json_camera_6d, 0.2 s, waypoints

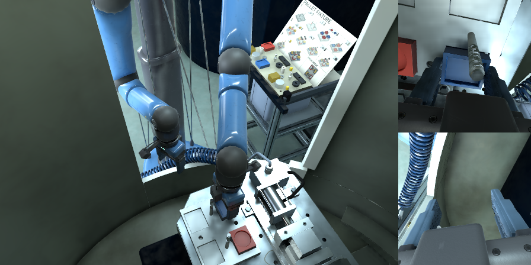R -94 102 1054, 0 63 78, 77 49 -40, 74. L 78 209 899, 0 63 78, -39 -71 58, 61. Base. Camera 1252, 0 -63 -78
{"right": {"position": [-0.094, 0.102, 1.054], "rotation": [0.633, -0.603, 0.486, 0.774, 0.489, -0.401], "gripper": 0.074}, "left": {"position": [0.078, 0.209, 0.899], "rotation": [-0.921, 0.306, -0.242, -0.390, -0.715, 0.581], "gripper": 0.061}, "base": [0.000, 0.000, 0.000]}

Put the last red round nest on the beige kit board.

{"right": {"position": [-0.094, 0.102, 1.054], "rotation": [0.633, -0.603, 0.486, 0.774, 0.489, -0.401], "gripper": 0.074}, "left": {"position": [0.078, 0.190, 0.882], "rotation": [-0.920, 0.308, -0.243, -0.393, -0.714, 0.580], "gripper": 0.049}, "base": [0.000, 0.000, 0.000]}
